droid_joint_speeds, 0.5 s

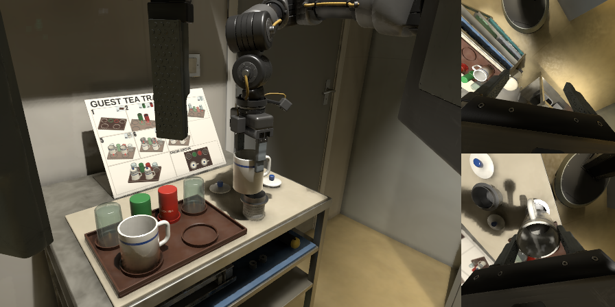R joints 97 45 -114 129 -72 -7 127, 398 -293 169, -1 0 -100, -70 71 0, 74. L joints 138 37 -115 138 -66 29 -171, 372 239 389, 0 0 -100, 0 100 0, 110. Torso joints 869. Base. Camera 286 361 442, 22 -91 -36, -97 -24 2

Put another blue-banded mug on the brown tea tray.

[-0.21, -0.56, 0.02, -0.64, 0.13, 0.03, -0.30, 0.44, 0.00, 0.00, 0.00, 0.01, 0.00, -0.01, 0.01, 0.00, 0.003, 0.000, 0.000, 0.000]
